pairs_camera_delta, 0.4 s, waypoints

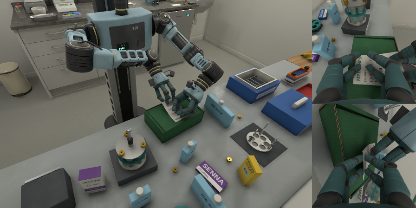R 61 -15 761, 42 91 -4, 37 -21 -90, 0, tips 18 -6 131, 19 9 130, -19 9 130, -19 -6 131. L 98 33 713, -64 77 9, -59 -56 58, 12, tips 18 14 131, 19 -14 131, -19 -14 131, -19 14 131. Base. Camera 1430, 3 -73 -68

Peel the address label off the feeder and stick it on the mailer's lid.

R: position x=-2 y=-7 z=-1 rotation rx=-0.8 ry=+0.4 rz=-0.3 grip=+29 thumb thumb_x=+0 thumb_y=-24 thumb_z=+0 index index_x=+0 index_y=+15 index_z=+1 middle middle_x=+0 middle_y=+15 middle_z=+1 ring ring_x=+0 ring_y=-23 ring_z=+0 | L: position x=+0 y=+2 z=+2 rotation rx=+0.3 ry=+0.4 rz=+0.6 grip=+1 thumb thumb_x=+0 thumb_y=+0 thumb_z=+0 index index_x=+0 index_y=+0 index_z=+0 middle middle_x=+0 middle_y=+0 middle_z=+0 ring ring_x=+0 ring_y=+2 ring_z=+1 | base forward=+0 left=+0 turn_left=+0.0
